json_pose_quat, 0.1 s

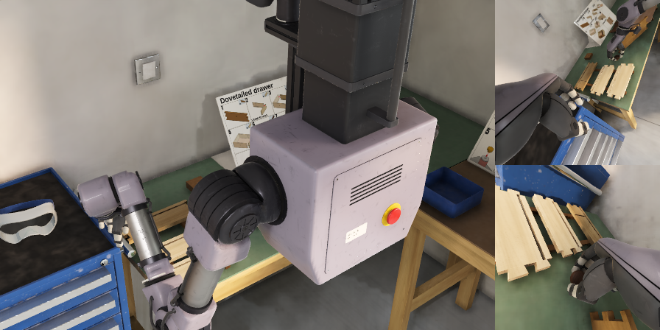R 587 -173 34, 0 0 -100, 82 57 0, 21, tips 15 28 123, 22 63 125, 5 65 125, -11 40 63, -27 38 57. L 469 234 288, 0 0 -100, -82 57 0, 35, tips 15 -22 124, 23 -72 125, 5 -72 125, -13 -71 122, -33 -72 110. Base. Camera -665 708 1281, 67 -50 -55, -60 -80 1
{"right": {"position": [0.587, -0.173, 0.034], "rotation": [0.000, -0.463, -0.887, 0.001], "gripper": 0.021, "thumb": [0.015, 0.028, 0.123], "index": [0.022, 0.063, 0.125], "middle": [0.005, 0.065, 0.125], "ring": [-0.011, 0.040, 0.063], "little": [-0.027, 0.038, 0.057]}, "left": {"position": [0.469, 0.234, 0.288], "rotation": [0.000, 0.461, -0.887, 0.001], "gripper": 0.035, "thumb": [0.015, -0.022, 0.124], "index": [0.023, -0.072, 0.125], "middle": [0.005, -0.072, 0.125], "ring": [-0.013, -0.071, 0.122], "little": [-0.033, -0.072, 0.110]}, "base": [0.000, 0.000, 0.000]}

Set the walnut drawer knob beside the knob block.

{"right": {"gripper": 0.006, "thumb": [0.016, 0.039, 0.121], "index": [0.021, 0.057, 0.124], "middle": [0.005, 0.058, 0.123], "ring": [-0.011, 0.040, 0.061], "little": [-0.027, 0.038, 0.055]}, "left": {"gripper": 0.034, "thumb": [0.015, -0.023, 0.125], "index": [0.023, -0.071, 0.126], "ring": [-0.013, -0.072, 0.122], "little": [-0.034, -0.072, 0.110]}}
